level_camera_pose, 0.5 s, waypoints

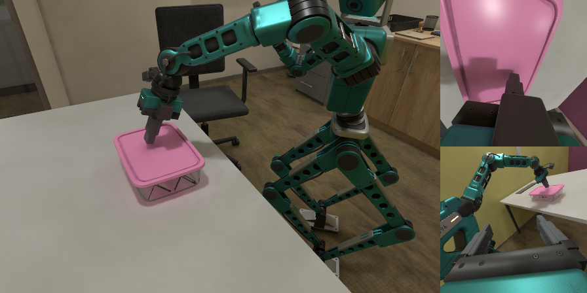R 159 278 1144, -12 15 -98, -97 18 15, 94. L -186 400 646, -38 92 -10, -81 -39 -44, 0. Camera 498, -1 55 83, 100 1 0
R540569536488515402403518515094 L453600411462592490419461456000

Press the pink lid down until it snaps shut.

R540570536 L468584415462592489419462455059
